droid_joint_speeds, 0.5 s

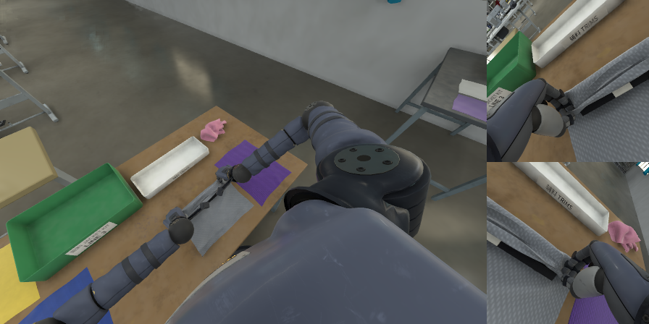R joints 57 50 -112 106 3 -48 95, 437 -205 34, -1 0 -100, 99 14 -1, 0, tips 16 47 121, 21 59 125, 4 56 124, -13 54 122, -27 56 109. L joints 37 22 -91 100 1 -83 98, 403 31 34, -2 -1 -100, -99 -14 2, 0, tips 16 -45 122, 21 -59 125, 4 -56 124, -13 -53 122, -27 -55 109. Torso joints 851. Base. Head -40 56. Camera 104 -45 751, 43 -36 -83, -64 -77 0

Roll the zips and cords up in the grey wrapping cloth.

[0.00, 0.01, 0.00, 0.02, -0.01, -0.02, 0.00, 1.00, 0.000, 0.000, 0.000, 0.000, 0.000, 0.000, 0.000, 0.000, 0.000, 0.000, 0.000, 0.000, 0.000, -0.002, 0.000, 0.00, 0.00, 0.00, 0.01, -0.01, -0.01, 0.00, 1.00, 0.000, 0.000, 0.000, 0.000, 0.000, 0.000, 0.000, 0.000, 0.000, 0.000, 0.002, 0.000, 0.000, 0.000, 0.000, 0.000, 0.000, 0.000, 0.000, 0.00, 0.00]
